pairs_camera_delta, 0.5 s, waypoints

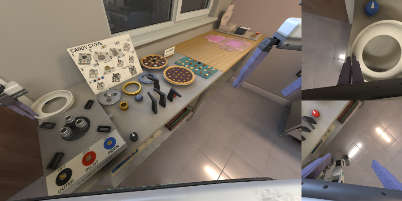R 349 -41 316, 0 65 76, 96 21 -18, 128. L -584 76 500, 0 65 76, 47 -67 58, 5. Base. Camera 494, 0 -65 -76

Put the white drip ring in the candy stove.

R: position x=+0 y=+0 z=+0 rotation rx=+0.0 ry=-0.5 rz=-0.8 | L: position x=+37 y=-33 z=-76 rotation rx=-0.2 ry=+9.9 rz=+11.4 grip=-4 | base forward=+0 left=+0 turn_left=+0.0
